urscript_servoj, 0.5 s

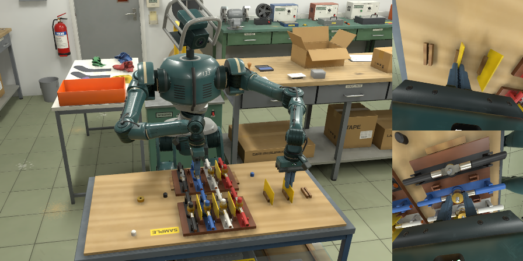R joints 66 18 -72 97 -112 102 164, 431 -29 72, 0 0 -100, -100 1 0, 26. L joints 84 40 -92 62 89 -82 23, 582 313 67, 1 -1 -100, 1 -100 1, 3. Torso joints 418. Base. Camera 1752 -229 903, -89 13 -44, 15 99 0
servoj([1.1486, 0.3152, -1.2586, 1.6912, -1.9525, 1.7733, 2.8538]) # right
rq_move(195) # right
servoj([1.4630, 0.6954, -1.6120, 1.0890, 1.5589, -1.4243, 0.4045]) # left
rq_move(248) # left
set_torso([0.418])
set_base([0.000, 0.000, 0.0000])

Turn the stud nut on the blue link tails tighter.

servoj([1.1487, 0.3138, -1.2582, 1.6890, -1.9520, 1.7754, 2.8689]) # right
rq_move(160) # right
rq_move(255) # left
set_base([0.000, 0.000, -0.0002])
